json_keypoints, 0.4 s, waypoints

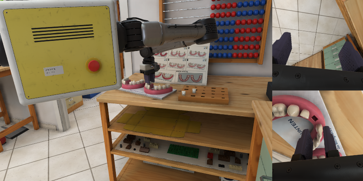R 339 -438 876, 0 -2 -100, -22 98 -2, 24. L 449 16 1140, 0 0 -100, 0 -100 0, 94. Base. Camera -673 18 1196, 89 -32 -32, -36 -93 -6
{"right": {"points": [339.1, -436.0, 995.8, 343.3, -459.5, 876.2, 333.8, -416.8, 875.4]}, "left": {"points": [448.6, 15.5, 1260.3, 448.6, -41.5, 1140.3, 448.5, 72.5, 1140.3]}, "base": [0.0, 0.0, 0.000]}

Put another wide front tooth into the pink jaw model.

{"right": {"points": [328.2, -471.7, 1041.5, 301.8, -489.3, 923.2, 316.9, -442.9, 923.0]}, "left": {"points": [448.6, 15.4, 1260.3, 448.6, -41.7, 1140.3, 448.5, 72.3, 1140.3]}}
